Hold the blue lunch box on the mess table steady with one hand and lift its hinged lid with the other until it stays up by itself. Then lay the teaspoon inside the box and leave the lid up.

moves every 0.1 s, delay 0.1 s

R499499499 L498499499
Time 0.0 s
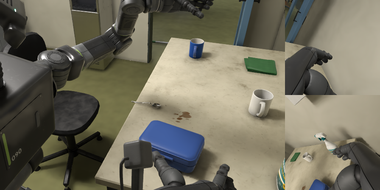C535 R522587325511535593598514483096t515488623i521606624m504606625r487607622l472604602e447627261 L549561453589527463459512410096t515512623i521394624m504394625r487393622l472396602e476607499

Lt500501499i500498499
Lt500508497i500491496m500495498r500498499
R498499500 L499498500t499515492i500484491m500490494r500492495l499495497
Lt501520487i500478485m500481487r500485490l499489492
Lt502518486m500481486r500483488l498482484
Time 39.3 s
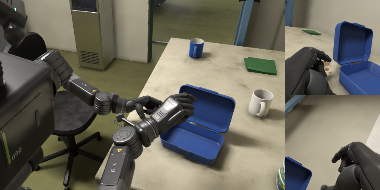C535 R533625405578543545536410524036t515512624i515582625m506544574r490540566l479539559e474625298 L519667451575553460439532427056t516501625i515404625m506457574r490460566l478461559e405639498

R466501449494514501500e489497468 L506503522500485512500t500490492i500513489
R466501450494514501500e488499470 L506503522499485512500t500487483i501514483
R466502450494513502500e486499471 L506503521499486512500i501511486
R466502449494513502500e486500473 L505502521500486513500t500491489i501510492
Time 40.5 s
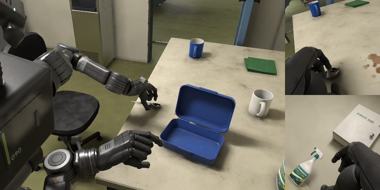C535 R508627367586550509547414522036t515512624i515582625m506544574r490540566l479539559e464624277 L514671477544589491460510409019t517477606i517430608m506456575r490460566l479461560e420630506

L485500520504496517500t500499500i500502499m500500499r500499500l501500500e504501499
L487500519504496516500i499497501r500500501
L491500512503497511500m500500502l500500501
hold
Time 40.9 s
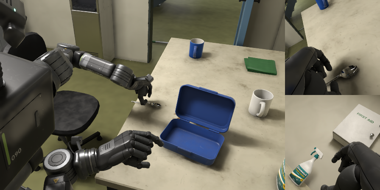C535 R508627367586550509547414522036t515512624i515582625m506544574r490540566l479539559e464624277 L507672485522597498464507407016t517475606i517431608m506457574r490460566l479461560e422628507

Li500499500
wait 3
L500499500
hold
R500500499
hold
hold
L500507499500499500500
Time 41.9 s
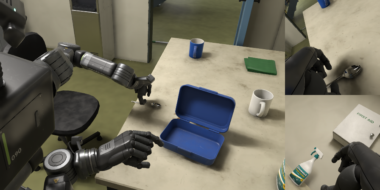C535 R509627367586550509547414522036t515512624i515582625m506544574r490540566l479539559e464625277 L507672486522598499464507407017t517476606i517431608m506457574r490460566l478461560e422628507

L501516499500498500500
L501520499500498500500
L501517499500498500500
R499499499 L500513499e504498501
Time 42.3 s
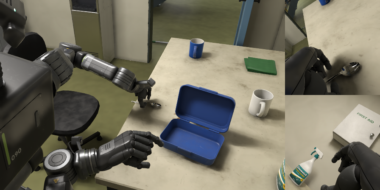C535 R509627367586550509547415522036t515512624i515582625m506544574r490540566l479539559e464625277 L507678486521598499466506406017t517476606i517431608m506457574r490460566l478461560e423629507

L500510499
L499510499
L500512500
Lt501502503
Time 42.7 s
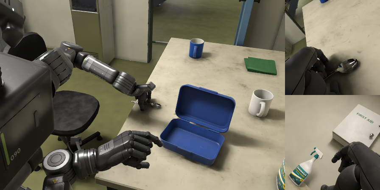C535 R508627366586549509547414522036t515512624i515582625m506544574r490540566l479539559e464624277 L507680485522598499467507406015t517474604i517431608m506457574r490460566l478461560e424628507

Lt501503503
Lt501504504
Lt501504505
Lt501504506
Lt501499505i500504501
R502500500 Lt501498504
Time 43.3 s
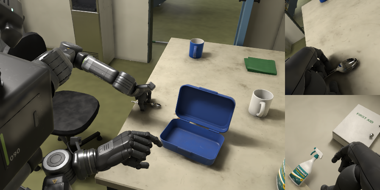C535 R508627366586549509547414522036t515512624i515582625m506544574r490540566l479539559e464625277 L507681485522598498467506406015t516474603i517431607m506457574r490460566l478461560e424629507

L499511501i500505500
Lt501498503i501505500
hold
Lt501498504i501504501
